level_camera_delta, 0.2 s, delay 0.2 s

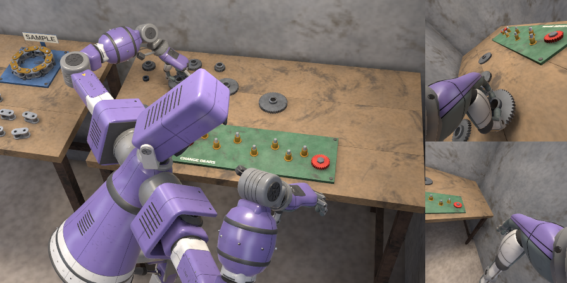R 125 1083 735, 0 100 0, 88 0 47, 96, tips 15 -12 123, 21 106 124, 4 106 125, -13 107 122. L -210 1351 1529, 0 100 0, -96 0 26, 13, tips 18 -28 107, 17 -67 109, 6 -44 66, -10 -41 58. Base. Camera 1390, -5 74 67, 100 6 0

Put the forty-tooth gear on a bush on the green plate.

R500500500 L525463430499510500487t502473484i506528480m500500497r500499499
